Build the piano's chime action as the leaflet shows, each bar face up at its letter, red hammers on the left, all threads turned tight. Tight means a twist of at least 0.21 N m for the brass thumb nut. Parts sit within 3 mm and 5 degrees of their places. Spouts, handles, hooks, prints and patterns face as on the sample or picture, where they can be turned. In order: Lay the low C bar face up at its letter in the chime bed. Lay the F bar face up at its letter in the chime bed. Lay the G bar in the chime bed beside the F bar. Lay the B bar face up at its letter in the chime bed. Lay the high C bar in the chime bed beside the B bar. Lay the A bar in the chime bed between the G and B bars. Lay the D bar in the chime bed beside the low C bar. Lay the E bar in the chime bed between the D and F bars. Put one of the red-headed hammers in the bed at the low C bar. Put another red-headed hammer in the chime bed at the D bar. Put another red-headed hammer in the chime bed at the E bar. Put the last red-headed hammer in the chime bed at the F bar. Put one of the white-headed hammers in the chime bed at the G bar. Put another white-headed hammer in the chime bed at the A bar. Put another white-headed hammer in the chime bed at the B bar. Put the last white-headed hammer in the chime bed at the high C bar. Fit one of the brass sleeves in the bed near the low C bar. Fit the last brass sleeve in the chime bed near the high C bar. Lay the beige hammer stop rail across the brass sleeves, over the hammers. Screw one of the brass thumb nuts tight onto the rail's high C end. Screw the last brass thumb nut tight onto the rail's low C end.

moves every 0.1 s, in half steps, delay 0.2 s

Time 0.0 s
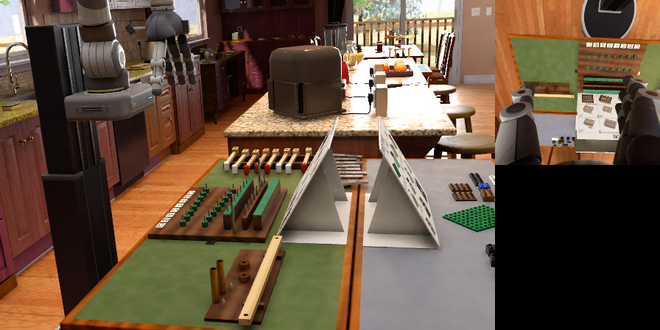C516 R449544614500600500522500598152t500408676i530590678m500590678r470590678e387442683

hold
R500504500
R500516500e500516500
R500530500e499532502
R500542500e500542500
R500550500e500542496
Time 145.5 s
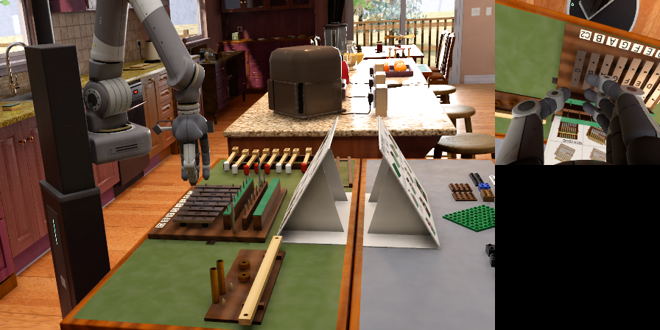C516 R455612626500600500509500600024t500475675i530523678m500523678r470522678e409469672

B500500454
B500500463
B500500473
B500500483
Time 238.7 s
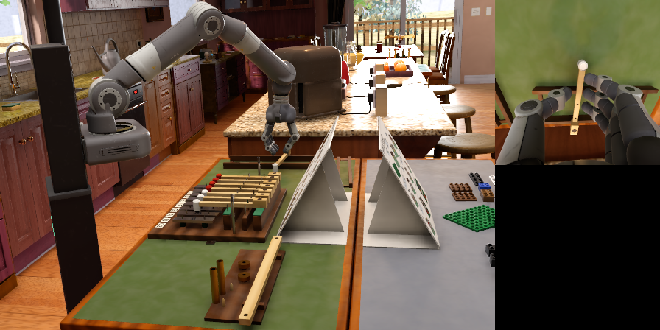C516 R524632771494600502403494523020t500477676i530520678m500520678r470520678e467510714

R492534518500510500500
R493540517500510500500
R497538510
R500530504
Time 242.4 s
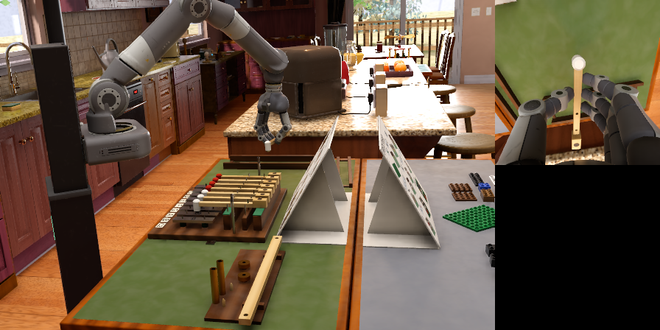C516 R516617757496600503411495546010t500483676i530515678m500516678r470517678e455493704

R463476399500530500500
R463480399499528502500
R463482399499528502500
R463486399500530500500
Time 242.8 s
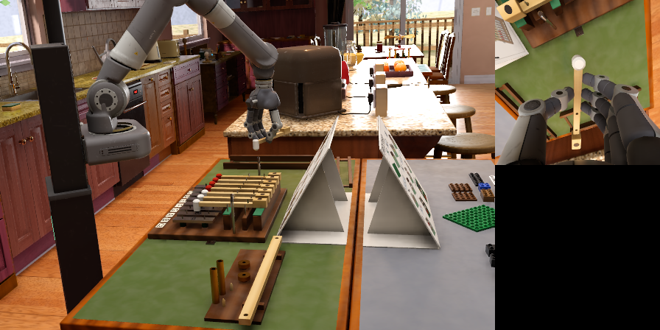C516 R509612737497600504422495563010t500483676i530515678m500516678r470517678e446484696

R462490396500530500500
R461492398499530502500
R463494399499530502500
R464498397500530500500
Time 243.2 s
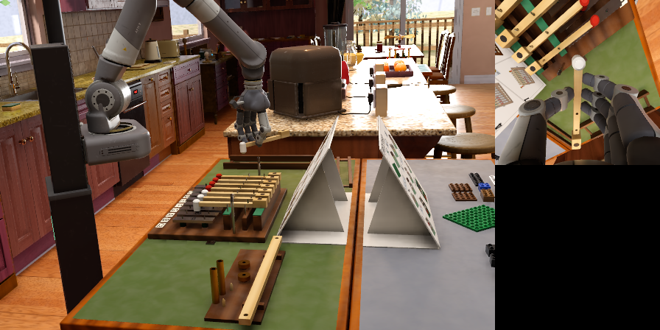C516 R501610715498600505438495579010t500483676i530515678m500516678r470517678e433476688

R463500399500530500500
R461502398500530500500
R461504398500528500500
R463506399500528500500
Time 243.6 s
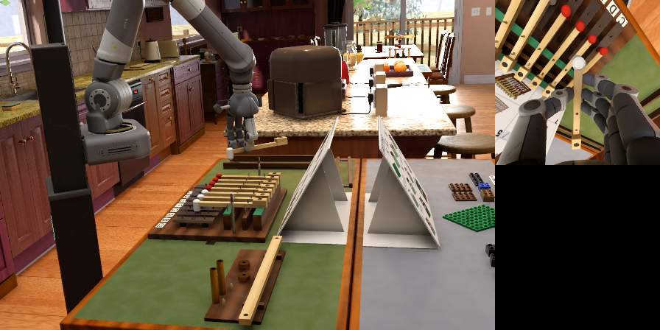C516 R492609692500600505458495591010t500483676i530515678m500516678r470517678e423471682

R463506399500530500500
R463510399501530503500
R463512399502530501500
R463516399500530500500
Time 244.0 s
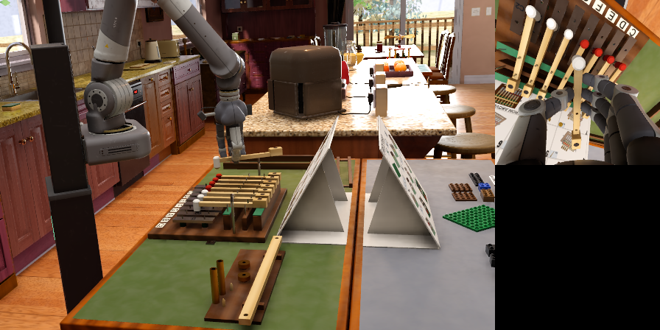C516 R483611667501600507482494598010t500483676i530515678m500516678r470517678e417469677

R462518400500528500500
R463522403500528500500
R466526405500528500500
R471530417502524501500
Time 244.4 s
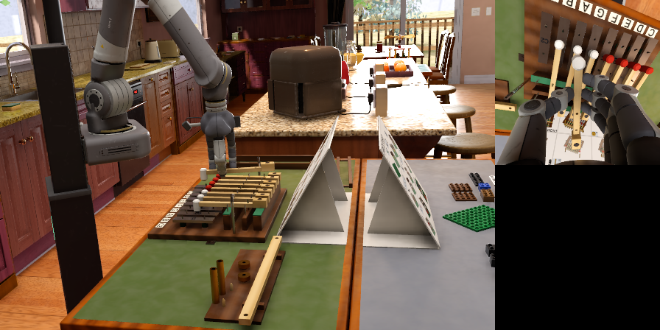C516 R475614648502600508502492600010t500483676i530515678m500516678r470517678e416470672

R476532433499520502500
R482532451499514502500
R486530467500510500500
R492524482
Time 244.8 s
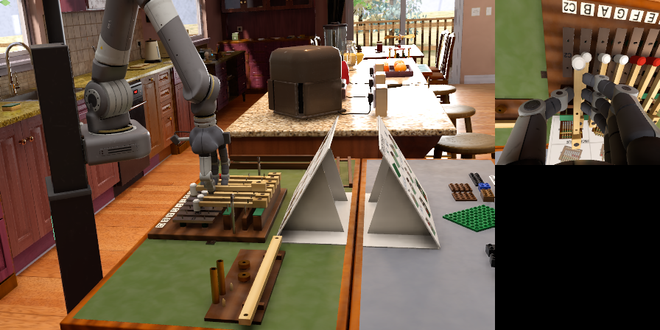C516 R469622630503600508520491598010t500483676i530515678m500516678r470517678e422474662

R497516494
hold
hold
R500500500
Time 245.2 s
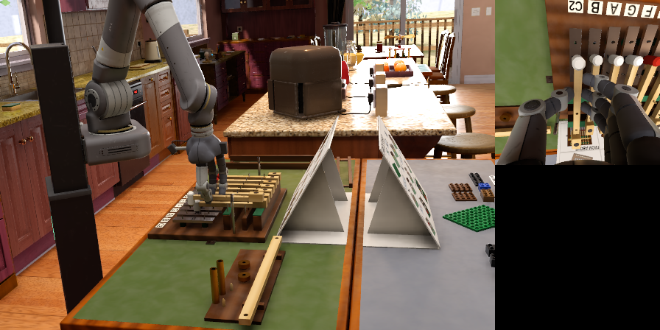C516 R468626627503600508522491597010t500483676i530515678m500516678r470517678e424475659

hold
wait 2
R500506500498500499500
R500514500499500497500
R500520500
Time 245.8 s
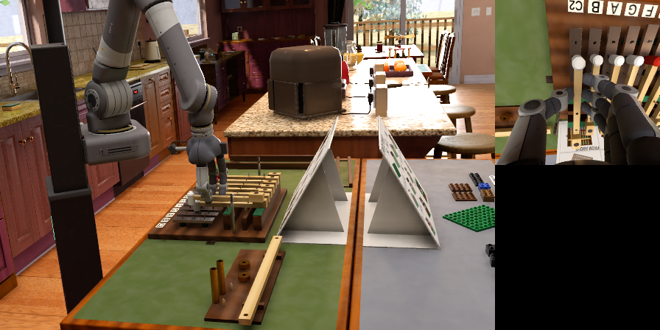C516 R468626627503600508522492597010t500483676i530515678m500516678r470517678e424476658

R498520499
R500522500
R500522500
R500516500
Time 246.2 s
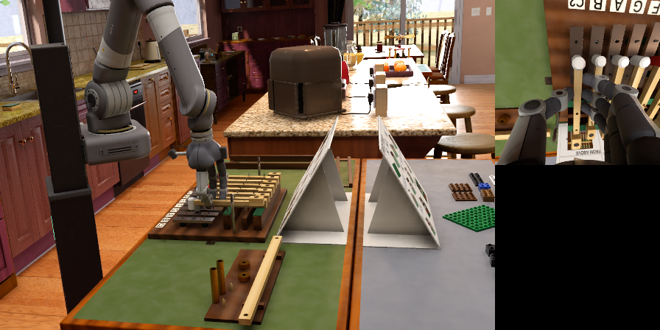C516 R468630627504600508522491597010t500483676i530515678m500516678r470517678e426477656

R500510500
hold
R500502500
hold
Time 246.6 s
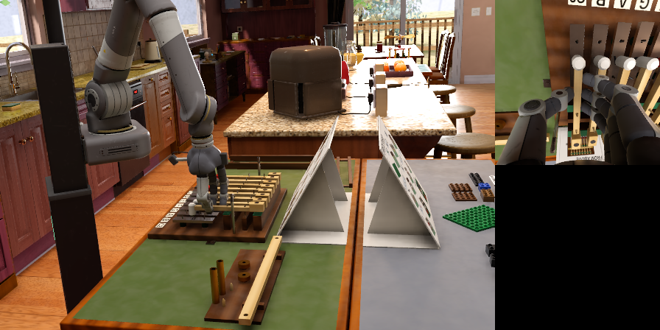C516 R468634627504600508522491597010t500483676i530515678m500516678r470517678e428479654

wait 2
Rt500503499i500498499m500498499r500498499
Rt500501500i500499500m500499500r500499500
R500498500t500498500i500502500m500502500r500502500
Rt500497500i500503500m500503500r500503500
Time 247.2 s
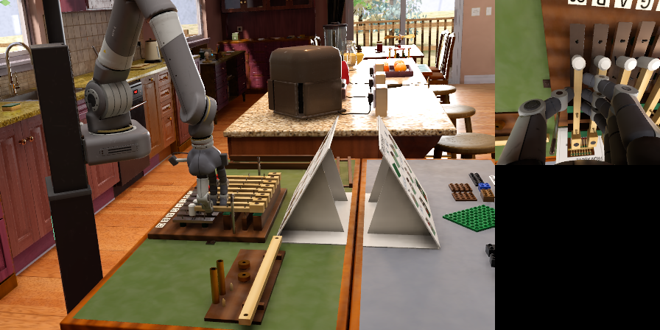C516 R468634627504600508522491597011t500482676i530515678m500516678r470517678e428479654

Rt500496500i500505500m500504500r500504500
Rt500494500i500506500m500506500r500505500
Rt500496500m500504500r500503500
hold
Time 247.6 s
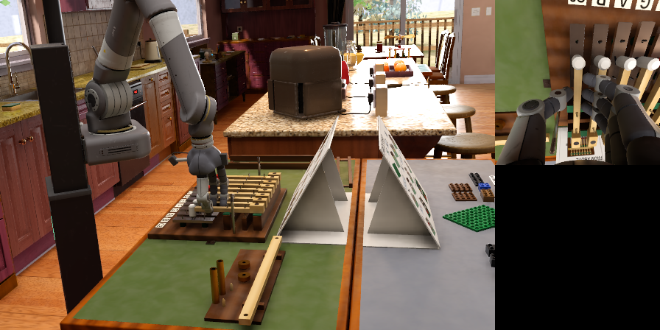C516 R468634627504600508522491597017t500479676i530519678m500519679r470520678e428479654

hold
hold
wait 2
R500492500
R500480500e492490518
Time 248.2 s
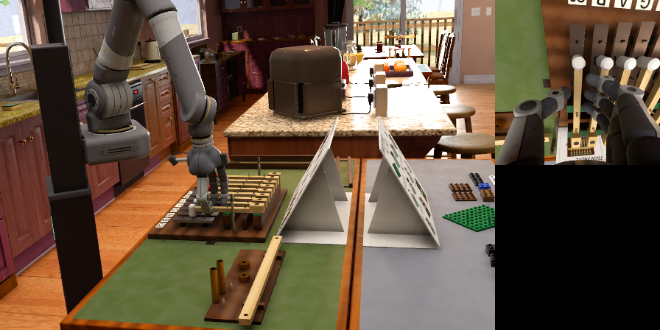C516 R468634627504600508522491597024t500476676i530523679m500523679r470522678e428479654

R496460491500504500500
R490440476500510500500
R485434450500520500500
R479448424500530500500
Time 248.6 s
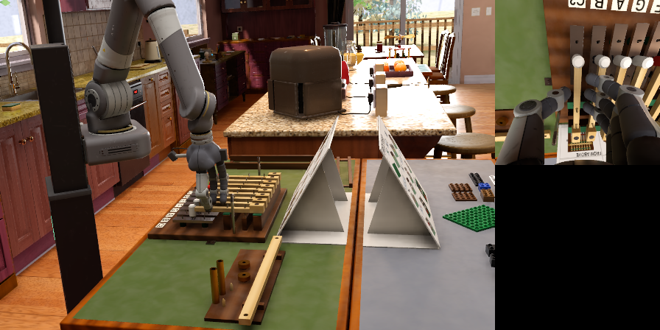C516 R468627626505600507524492597024t500476676i530523679m500523679r470522678e423475659

R477464407501534503500
R481476400501536503500
R487484401500538500500
R491490406500538500500
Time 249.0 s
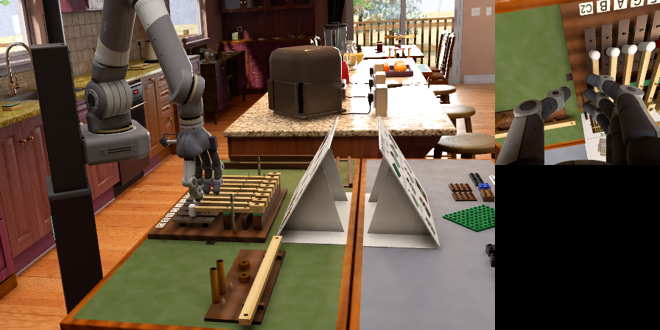C516 R464617611506600507542492590024t500476676i530523679m500523679r470522678e419474658

R497494407500538500500
R501494404500538500500
R507496405500536500500
R512498406498536499500
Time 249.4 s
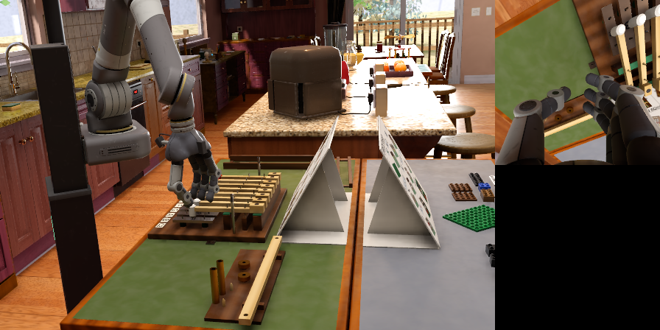C516 R462615588507600505569491572024t500476676i530523679m500523679r470522678e424480647

R518500407498536499500
R524502408500538500500
R529504408501538498500
R533506409499536497500
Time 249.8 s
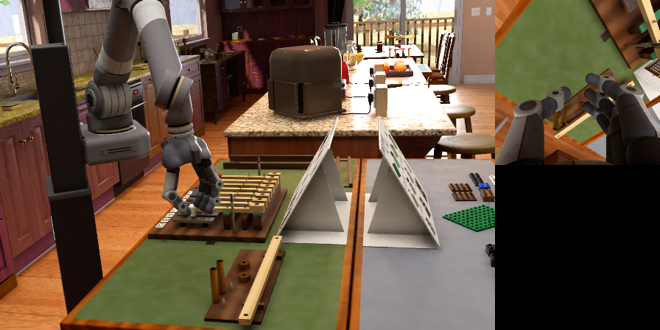C516 R465614567509600504586491550024t500476676i530523679m500523679r470522678e430489637

R537508413499536497500
R543510416501536498500
R542514425501532498500
R535518442499524497500
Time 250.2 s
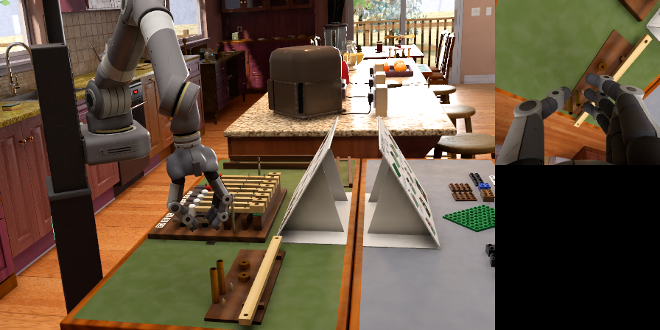C516 R471615549510599502596490527024t500476676i530523679m500523679r470522678e435498629

R522518462499516497500
R511518481498508499500
R506514494
R503506499498500499500
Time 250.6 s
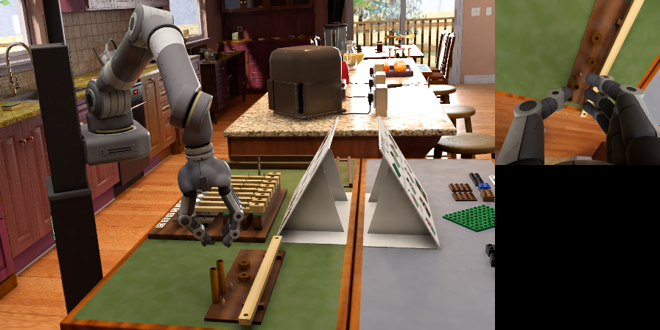C516 R479619536511599502599489508024t500476676i530523679m500523679r470522678e440511620

hold
hold
hold
hold
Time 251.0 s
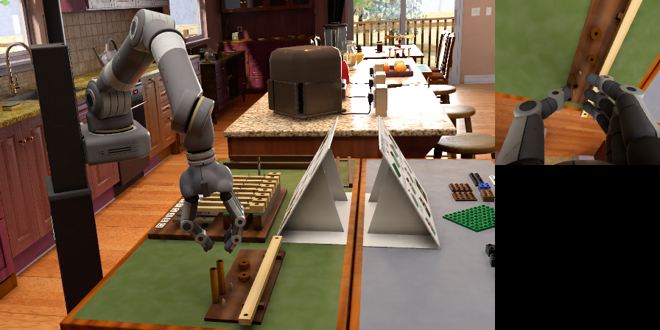C516 R479621535511599501599489506024t500476676i530523679m500523679r470522678e441513619

R500508500t500501499i500498499m500498499r500499500
R499518497
R498530495i500499500m500499500
R498536495r500499500e509522492
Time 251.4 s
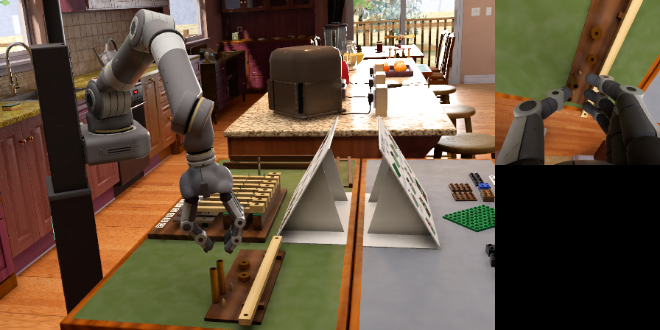C516 R479623535511599501599489507022t500476676i530522678m500521678r470522678e441514619

R499536497
R501530498
R500528500
R500524500
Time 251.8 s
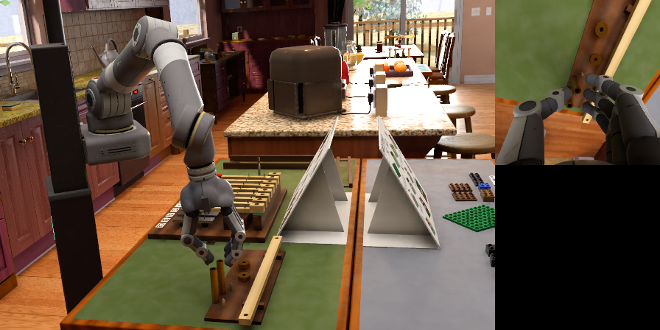C516 R479629534511599501599489507022t500477676i530522678m500521678r470521678e442517617

R500518500
R499510502
R499504502
hold
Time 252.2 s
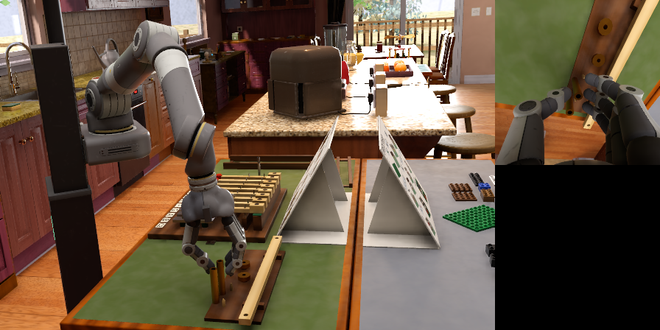C516 R479634534511599501599489507021t500477676i530522678m500521678r470521678e443520616

R500500500
hold
Rt500503500i500495500m500495500r500496500
Rt500504500
Ri500494500m500494500r500495500
Rt500504500r500496500
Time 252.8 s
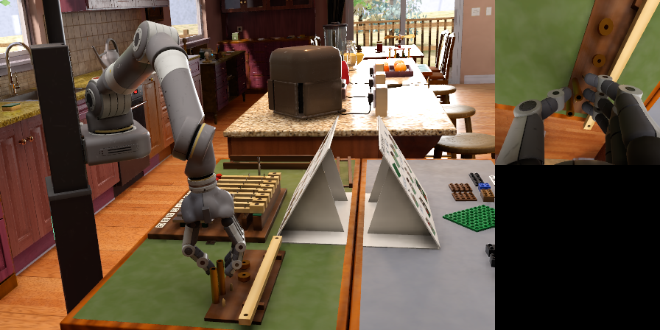C516 R479635534511599501599489507018t500478675i530519678m500519678r470519678e443520616

Rt500501500i500499499m500499499r500501500
Rt500503499i500499499m500498499r500500499
R500498500m500497498
R500492500t500504499i500498500m500496499r500498500
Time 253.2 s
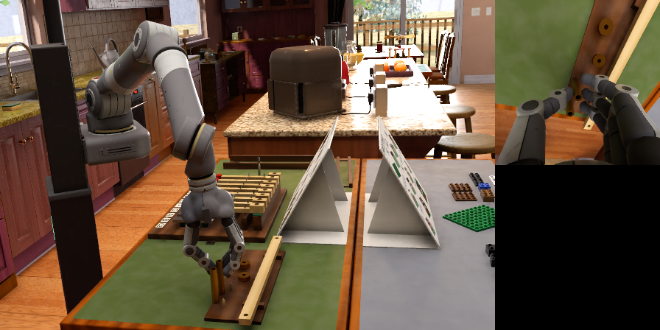C516 R479635534511599501599489507014t500480676i530515678m500517678r470517678e443520616

R500484500
R500472500
R499462502m500495499r500499500
R500464500t500504499i500499500r500499500
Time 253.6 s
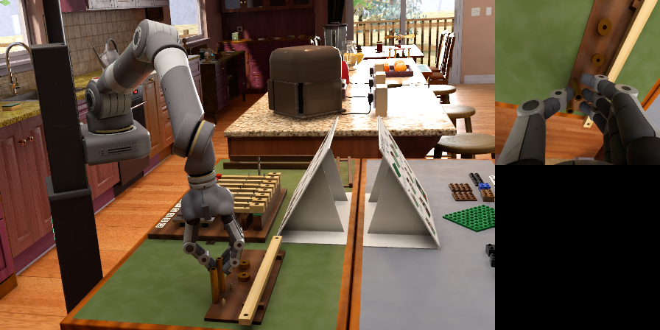C516 R479631534511599501599489507013t500481676i530513678m500517679r470515678e442519617

R500474500
Rm500494498r500499500
R500496500i500499500
Rr500499500
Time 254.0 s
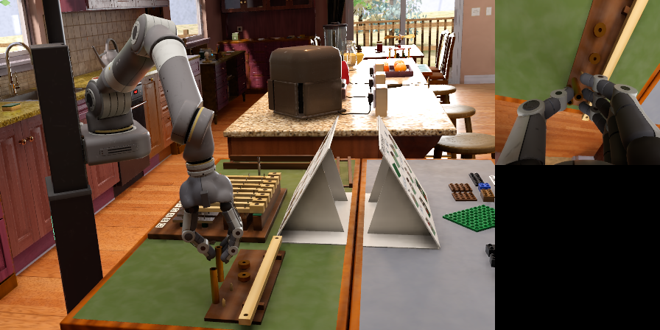C516 R479626534511599501599489507012t500482676i530513678m500517679r470514678e441516618

hold
R500498500
R501488503
R501474507
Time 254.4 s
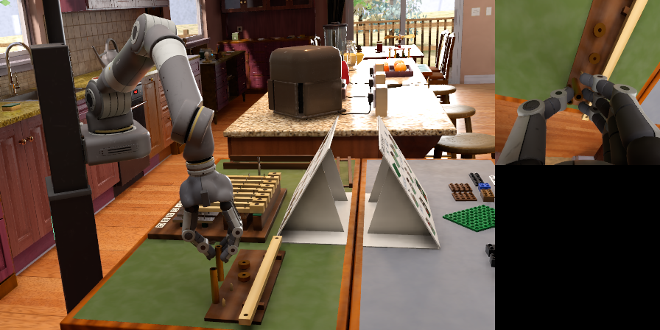C516 R479626534511599501599489507012t500482676i530512677m500517679r470513678e441516618

R502452524500494500500
R507440545500490500500
R509438569499486502500
R511444587499482502500
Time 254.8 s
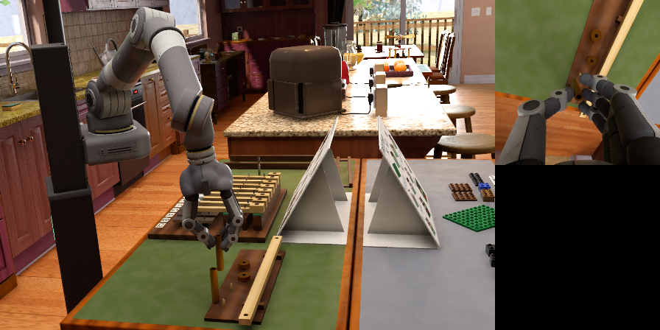C516 R480618537512599501599488509012t500482676i530512677m500517679r470513678e441512621

R513454595501480503500
R514462597501478503500
R513468599502478501500
R514472602502478501500
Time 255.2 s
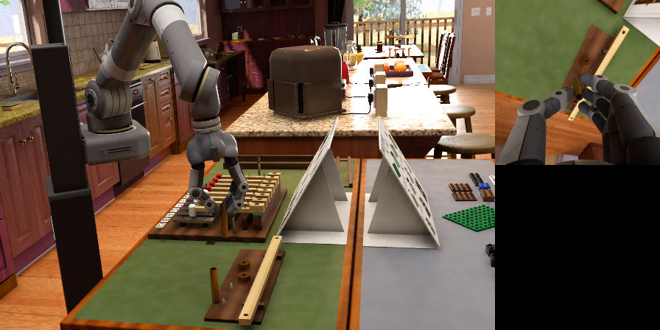C516 R482607556511599502597489523012t500482676i530512677m500517679r470513678e439496634

R514476602501478503500
R515480603501478503500
R515482603502478501500
R514482602502478501500
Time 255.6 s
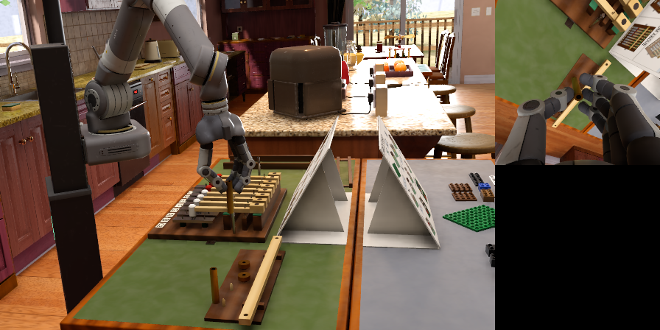C516 R485601578510600503592490539012t500482676i530512677m500517679r470513678e434485648

R514484602501478503500
R514488605502478501500
R514490605502476501500
R514488602502478501500
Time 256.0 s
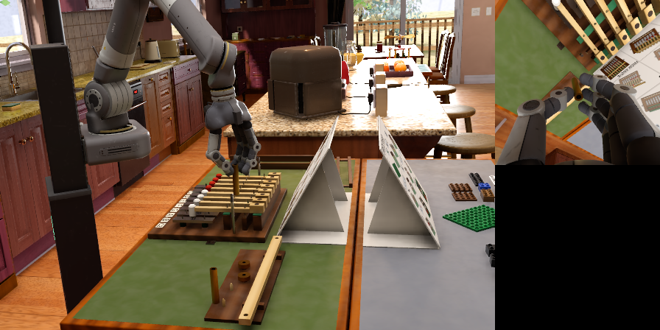C516 R489598601508600504584491554012t500482676i530512677m500517679r470513678e428477660

R515490603502478501500
R514492605502478501500
R514494605502478501500
R514494602502476501500
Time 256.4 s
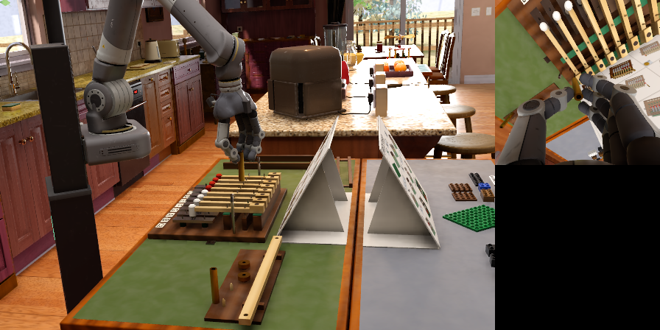C516 R492596624507600506573491567012t500482676i530512677m500517679r470513678e422472669

R515494603502476501500
R514496605502478501500
R514498605503478499500
R514500605503478499500
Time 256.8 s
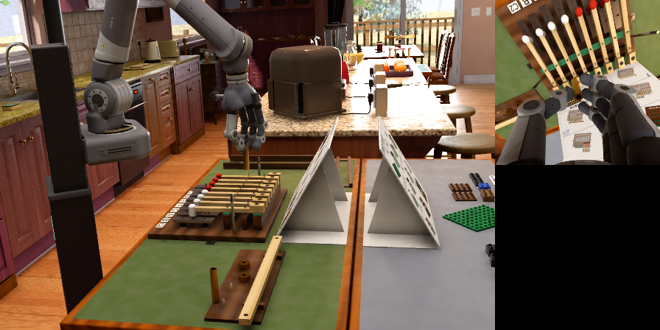C516 R496595650505600507559491580012t500482676i530512677m500517679r470513678e417470677

R515500603503478499500
R515500603503478499500
R514502602503478499500
R514504602501478498500
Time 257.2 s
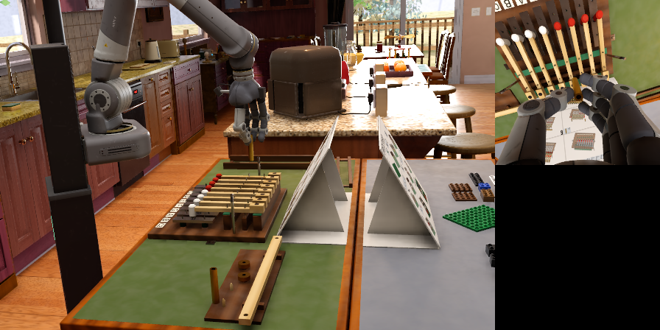C516 R499595673504599509544490589012t500482676i530512677m500517679r470513678e417469681

R513506595501478498500
R511508587503480499500
R510510572503484499500
R510510560503488499500
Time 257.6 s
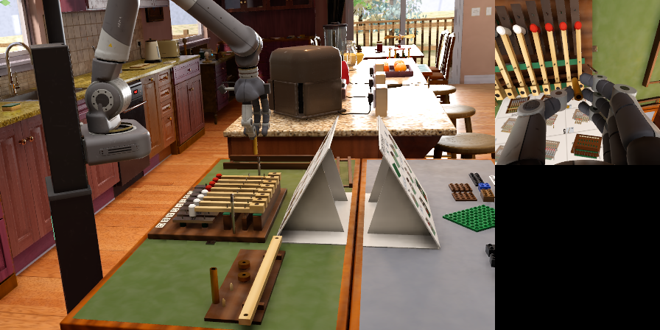C516 R502596694503599510529489595012t500482676i530512677m500517679r470513678e419470685

R507510548503490499500
R504512537500492500500
R502512522500496500500
R501508510501498498500
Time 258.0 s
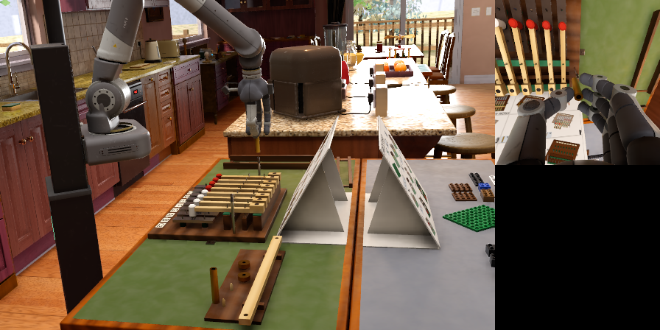C516 R503599704502599512522488597012t500482676i530512677m500517679r470513678e422471687

R501504503
hold
hold
hold
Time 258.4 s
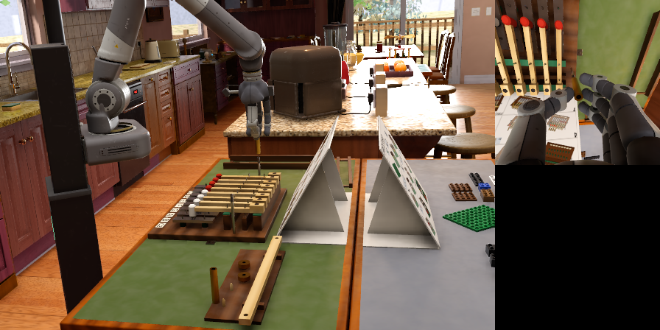C516 R503600706503599512520488597012t500482676i530512677m500517679r470513678e424471688

hold
R498504499
R497508498498500499500
R498508499
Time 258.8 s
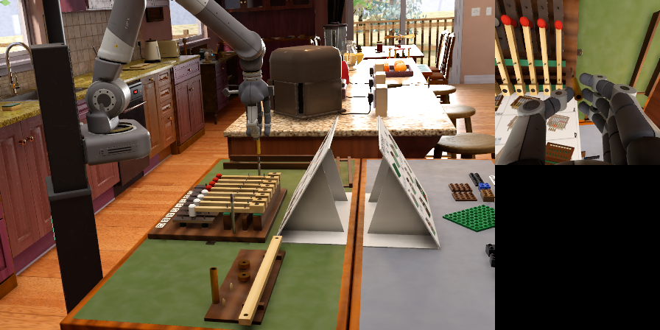C516 R503601706503599512520488597012t500482676i530512677m500517679r470513678e424471688

R499506502498500499500
R499508502
R500508500
R500508500
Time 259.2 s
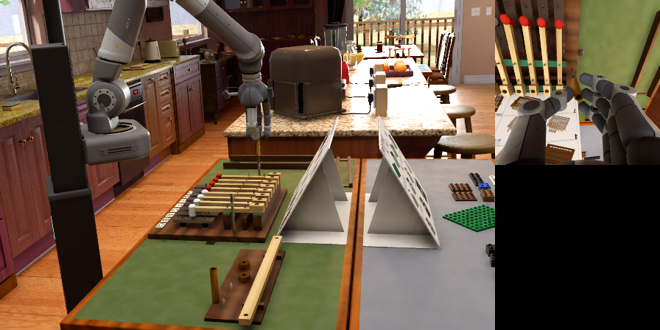C516 R503602706504599510520489597012t500482676i530512677m500517679r470513678e424472688

R500508500
R499508502m500493498
R502506501
R500504500
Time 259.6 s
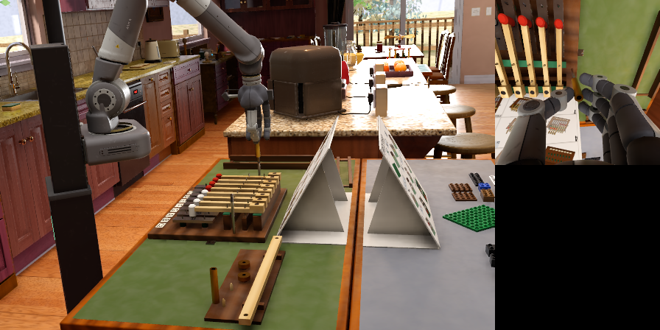C516 R503604706504599510520489597012t500482676i530512677m500517679r470513678e425472688

hold
R500502500
hold
hold
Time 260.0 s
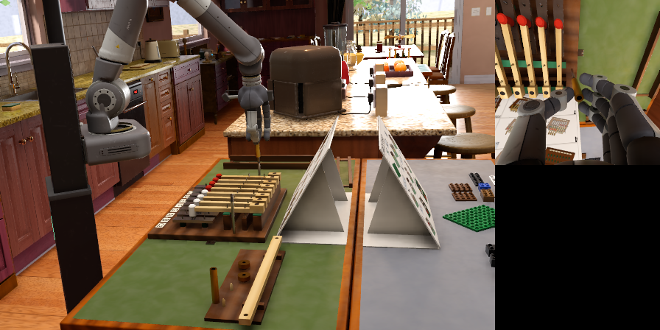C516 R503604706504599510520489597011t500482676i530512677m500517679r470513678e426472688

hold
R500496500
R500490500
R501488498
R501490498
